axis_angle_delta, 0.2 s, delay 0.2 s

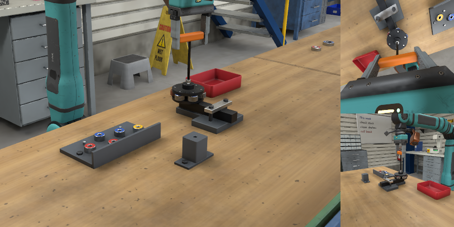R 605 14 197, -1 -1 -100, -14 -99 1, 83. Camera 1378 -882 483, -63 68 -38, 73 69 1

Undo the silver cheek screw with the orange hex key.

position: 0.0 0.0 0.8; rotation: 0.06 -0.03 -1.00 6.5; gripper: 7.3
